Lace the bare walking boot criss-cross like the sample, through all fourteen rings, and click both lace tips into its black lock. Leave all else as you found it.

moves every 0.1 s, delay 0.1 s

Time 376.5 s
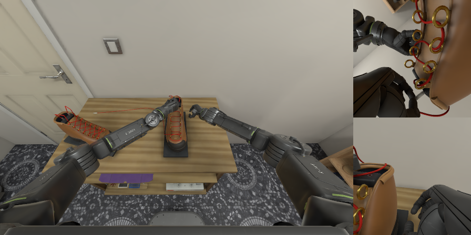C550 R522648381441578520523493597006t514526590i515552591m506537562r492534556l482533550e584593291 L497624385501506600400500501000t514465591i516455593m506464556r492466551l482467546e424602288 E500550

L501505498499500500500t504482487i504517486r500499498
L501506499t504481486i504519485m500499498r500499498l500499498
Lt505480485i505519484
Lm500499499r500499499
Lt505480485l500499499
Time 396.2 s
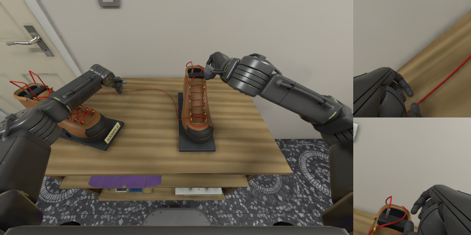C550 R528563354464578550522455586006t514526590i515552591m506537562r492534556l482533550e607564287 L425617396499600507514507401006t514474590i515447592m506464562r492467555l482467550e408570297 E500550

L501507499
hold
L500502499
hold
Lt500501501
hold
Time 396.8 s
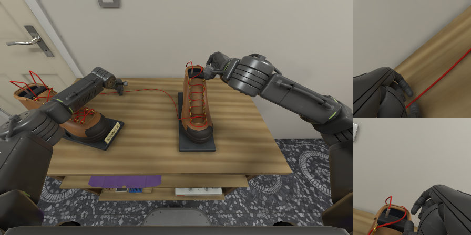C550 R528563355464578551522455586006t514526590i515552591m506537562r492534556l482533550e606564288 L425620397499600507514507401005t514473590i515447592m506464562r492467555l482467550e408572298 E500550

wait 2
Li500501500
Lt500497501i500505500
hold
Li501505500
Lt500497500i501505500
Li501505500
Lt500497501i500505500
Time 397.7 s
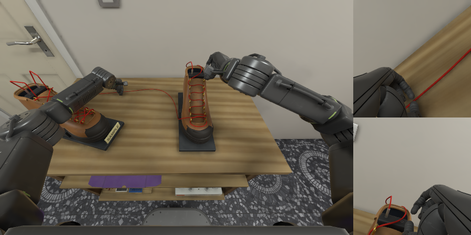C550 R528563355464578551522455586006t514526590i515552591m506537562r492534556l482533550e606564288 L425620397499600507514507401000t514470590i516453592m506464562r492467555l482467550e408572298 E500550

Lt500497501
R500499499 Lt500497500i500504499
Lt500496500i501504499
Lt500496500
Lt500500499i500501499
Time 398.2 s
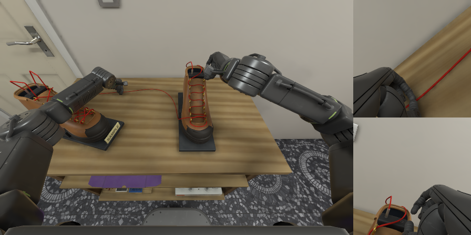C550 R528563355464578551522455586006t514526590i515552591m506537562r492534556l482533550e606564288 L425620397499600508514508401000t514468591i516457592m506464562r492467555l482467550e408572298 E500550

Lt500497498i500504497m500500499r500500499l501500499
Lt501495497i501505496m500500497r500500497l501500498
Li501505497
Lm500500497l500500498
Lm500500497r500500498l500500498
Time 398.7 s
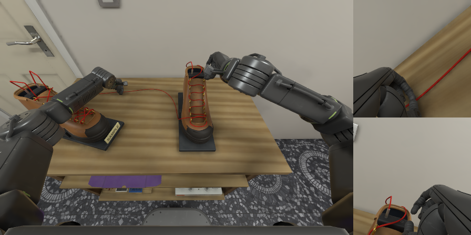C550 R528563355464578551522455586006t514526590i515552591m506537562r492534556l482533550e606564288 L425620397499600507514507401000t515468590i516457591m506464560r492467553l483467548e408572298 E500550

Lr500500498
Lm500500497r500500498l500500498
Lr500500498
Lm500499498r500499498l500499498
hold
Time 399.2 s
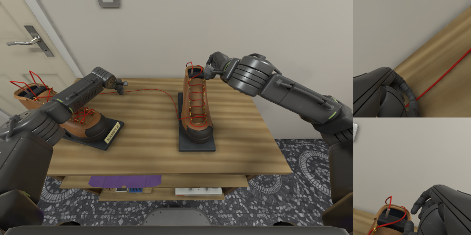C550 R528563355464578551522455586006t514526590i515552591m506537562r492534556l482533550e606564288 L425620397499600507514507401000t515467590i516457591m506464555r492467550l482467546e408572298 E500550

hold
Lr499499499l500499499
hold
hold
Lr500499500
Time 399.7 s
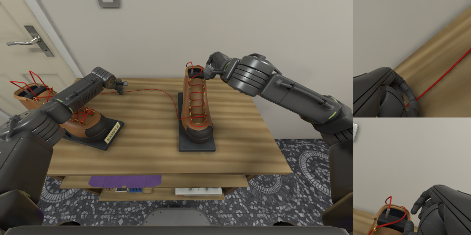C550 R528563355464578551522455586006t514526590i515552591m506537562r492534556l482533550e606564288 L425620397499600507514507401000t515467590i516457591m506463554r491465548l482465544e408572298 E500550

hold
hold
hold
hold
hold
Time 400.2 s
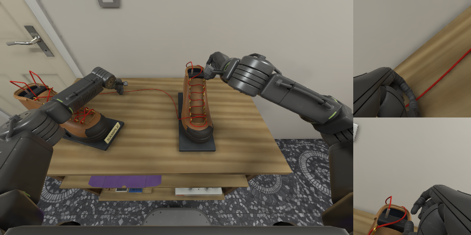C550 R528563355464578551522455586006t514526590i515552591m506537562r492534556l482533550e606564288 L425620397499600507514507401000t515467590i516457591m506463554r491464548l482465544e408572298 E500550

hold
L500499499
L500496499
L500492499
L500488499
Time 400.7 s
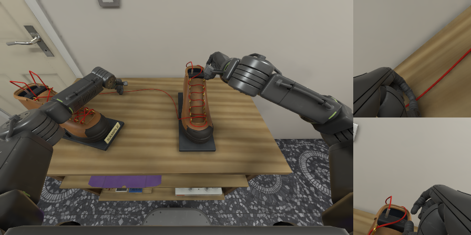C550 R528563355464578550522455586006t514526590i515552591m506537562r492534556l482533550e607564288 L425620397499600507514507401000t515467590i516457591m506463554r491464548l482465544e408571298 E500550

L500485498
L500483498
L500479498
L501477499
L501482499
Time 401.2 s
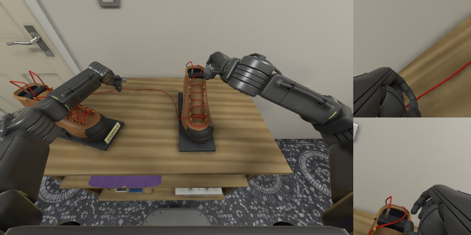C550 R528563354464578551522455586006t514526590i515552591m506537562r492534556l482533550e607564287 L425613396499600507514507401000t515467590i516457592m506463554r491464548l482465544e407569297 E500550

hold
hold
hold
hold
hold
